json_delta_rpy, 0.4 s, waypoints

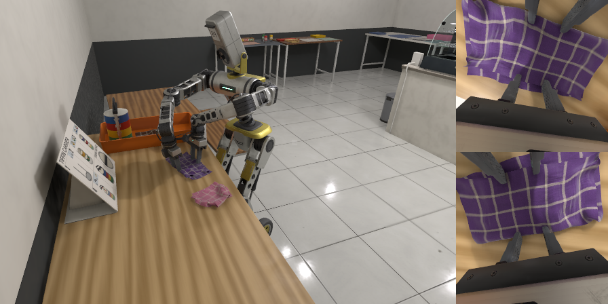R 508 24 21, -16 3 -99, 15 99 0, 43. L 400 43 22, 15 -2 -99, -14 -99 0, 44. Base. Camera 1225 1047 760, -64 -60 -48, -68 73 0

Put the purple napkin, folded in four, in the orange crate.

{"right": {"position": {"x": 0.4, "y": 0.3, "z": -7.7}, "rotation": {"roll": 0.0, "pitch": -0.1, "yaw": 0.1}}, "left": {"position": {"x": 0.2, "y": 0.2, "z": -7.8}, "rotation": {"roll": 0.0, "pitch": -0.1, "yaw": 0.0}}}
